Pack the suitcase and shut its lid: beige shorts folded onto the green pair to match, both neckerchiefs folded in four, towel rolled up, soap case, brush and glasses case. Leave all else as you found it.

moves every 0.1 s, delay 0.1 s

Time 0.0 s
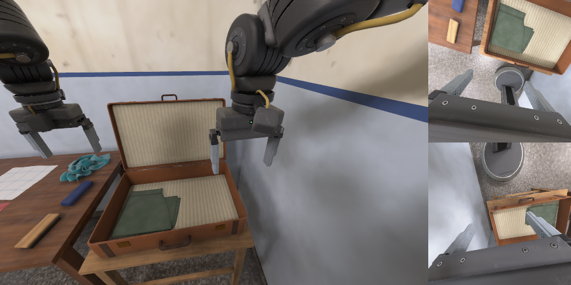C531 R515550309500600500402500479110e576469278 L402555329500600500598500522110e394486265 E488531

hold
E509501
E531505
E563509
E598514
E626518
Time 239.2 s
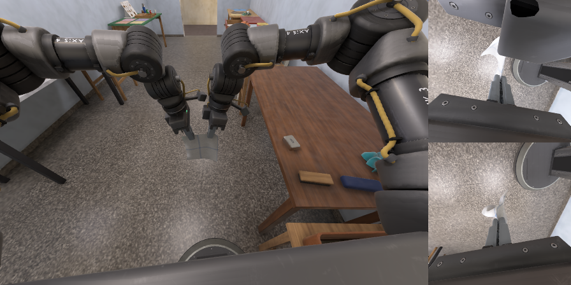C549 R495595342478597498511500401002e570514332 L478594340523597503511500401003e407517315 E494549

B466500506
B475500504
B483500503
B492500502
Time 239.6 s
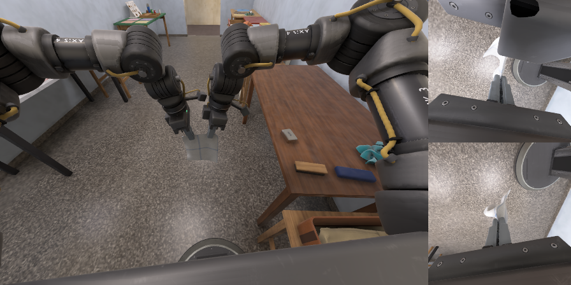C549 R495594342478597498511500401002e570514331 L478594340523597503511500401003e407517314 E494549

B498500498
B500500493
B500500486
B500500479
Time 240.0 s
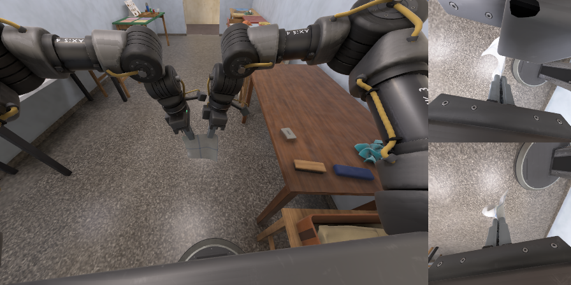C549 R495595342478597497511500401002e570514329 L478595340523597503511500401003e407517312 E494549

L502499499 B500500472
B500500466
R501500500 B500500461
B500500455
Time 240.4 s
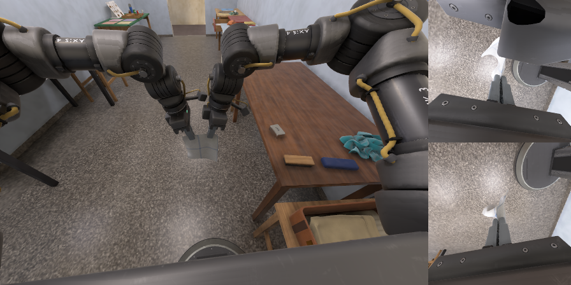C549 R495595342478597497511500401002e568514331 L479595340523597503511500401003e406517311 E494549

B500500450
B500500443
R501500500 B500500439
R502500500 B500500436
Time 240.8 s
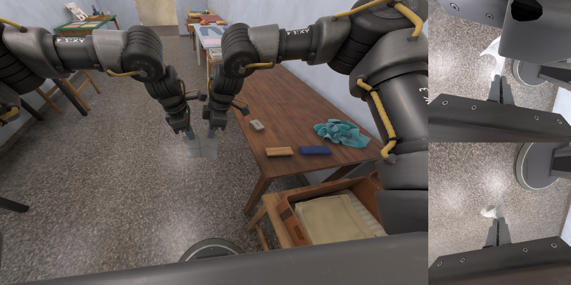C549 R495595342478597497511500401002e568514331 L479595340523597503511500401003e406517310 E494549

L501500500 B500500430
B500501427
B500501423
B500501420
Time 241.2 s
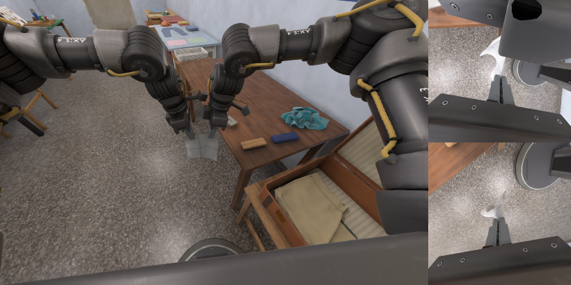C549 R496595342478597497511500401002e567514331 L479595340523597503511500401003e405517310 E494549

L500499499500501500500 B500501418
B500501415
R501499500500501500500 B500501414
L501500500 B500501413
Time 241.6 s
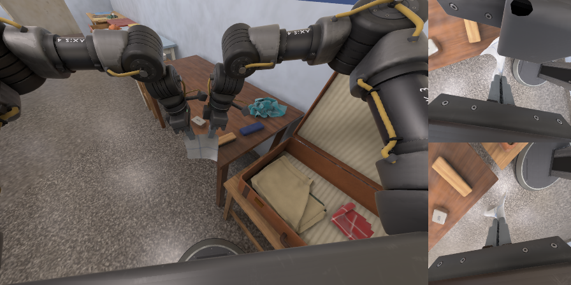C549 R496595342478597497511500401002e567514331 L479595340523597502510500401003e405517309 E494549

B500501411
R500500499 B501501411
B501501410
B500501412
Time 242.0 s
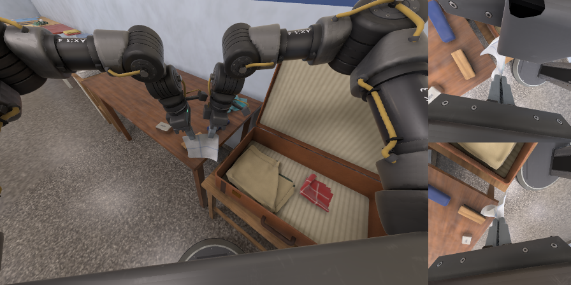C549 R496595342478597497511500401002e567514331 L479595340523597502510500401003e405517309 E494549

B500501413
B500501414
B501501415
B501501420
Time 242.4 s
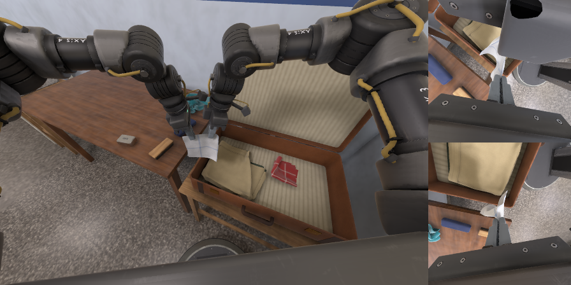C549 R496595342478597497511500401002e567514332 L479595340523597502510500401003e405517310 E494549

B501501422
B500501424
B500501429
B501501434
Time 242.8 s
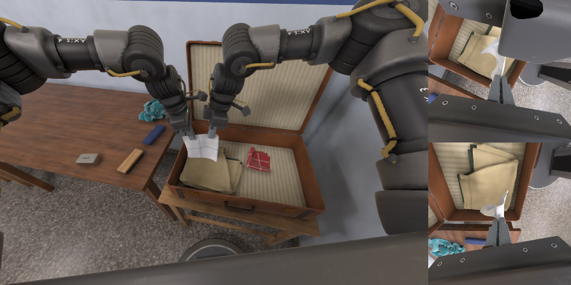C549 R496595342478597497511500401002e567514331 L479595340523597502510500401003e406517310 E494549

L499499499 B501501439
R498500500 B501501443
B500501447
B500501453
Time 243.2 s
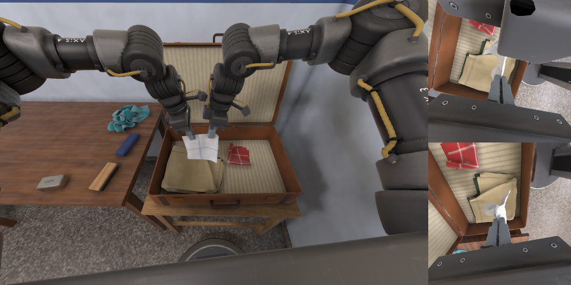C549 R495595342478597497511500401002e568514331 L479595340523597502510500401003e406517310 E494549

B501501460
L499500500 B501501465
B501501471
B500501477
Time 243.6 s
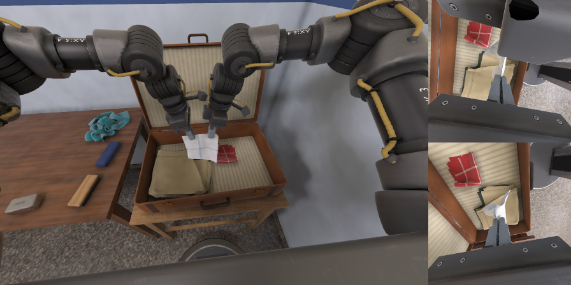C549 R495595342478597497511500401002e569514330 L479595340523597502510500401003e407517311 E494549

L499499499 B500501484
R499500499500499500500 B500501490
hold
R498500500
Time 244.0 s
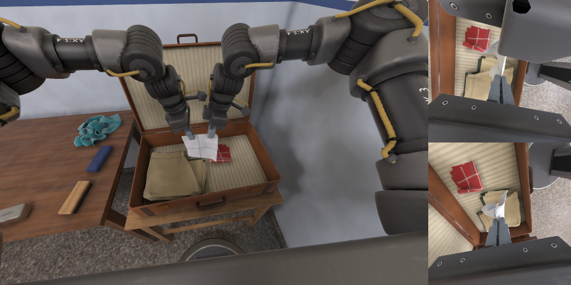C549 R495595342477597497512500401002e570515330 L478594340523597502510500401003e407517312 E494549

hold
hold
hold
B500500500
